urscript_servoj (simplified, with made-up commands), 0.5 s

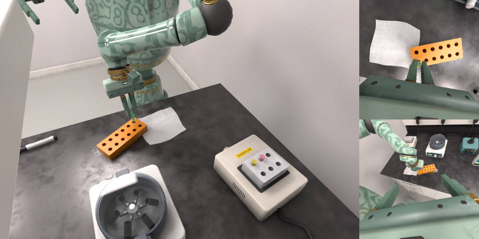R joints 72 41 -48 133 -122 83 -11, 377 -28 334, 25 75 -62, 95 -30 2, 110. L joints 86 41 -103 113 -150 103 94, 438 211 70, 19 22 -96, 76 -66 0, 12. Torso joints 410. Camera 870 557 540, -67 -28 -69, -36 93 -2
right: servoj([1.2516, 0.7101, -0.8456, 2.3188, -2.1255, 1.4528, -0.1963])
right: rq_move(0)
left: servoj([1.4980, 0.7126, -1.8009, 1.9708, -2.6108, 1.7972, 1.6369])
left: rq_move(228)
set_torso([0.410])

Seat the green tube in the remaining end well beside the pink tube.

left: servoj([1.6841, 0.9165, -1.7610, 2.0519, -2.4883, 1.8778, 1.4212])
left: rq_move(238)
